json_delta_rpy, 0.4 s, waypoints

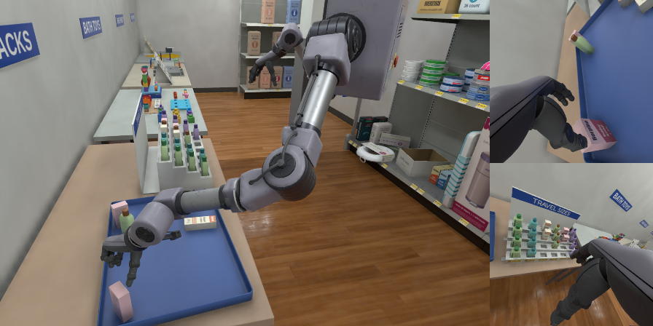R 432 -248 468, 0 0 -100, 100 0 0, 96, tips 15 -12 123, 26 105 124, 5 106 125, -16 106 122, -40 102 103. L 400 631 127, 11 32 -94, -95 31 -1, 70, tips 14 -4 125, 24 -90 126, 5 -89 126, -11 -40 66, -27 -38 59. Base. Camera -146 1003 742, 42 -79 -44, -88 -48 3

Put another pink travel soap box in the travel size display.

{"right": {"position": {"x": 0.2, "y": 0.1, "z": 0.0}}, "left": {"position": {"x": -11.0, "y": 23.3, "z": -13.6}, "rotation": {"roll": 0.7, "pitch": 0.2, "yaw": 2.0}, "thumb": {"thumb_x": 0.1, "thumb_y": 0.1, "thumb_z": 0.0}, "index": {"index_x": 0.1, "index_y": -0.6, "index_z": 0.0}, "middle": {"middle_x": 0.0, "middle_y": -0.2, "middle_z": 0.0}, "ring": {"ring_x": -0.2, "ring_y": 0.2, "ring_z": -0.5}, "little": {"little_x": -0.3, "little_y": -0.2, "little_z": -0.7}}, "base": {"forward": 0.1, "left": 0.0, "turn_left": 0.0}}
